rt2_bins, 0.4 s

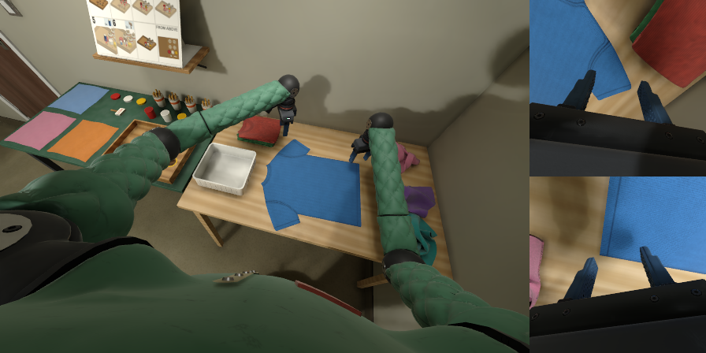R 802 -270 856, 0 0 -100, -42 91 0, 62. L 842 93 928, -1 0 -100, 93 37 -1, 61. Base. Camera 135 16 1602, 53 13 -84, 23 -97 0

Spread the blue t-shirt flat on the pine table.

0 130 126 121 128 127 147 135 139 107 112 127 127 74 134 128 128 128
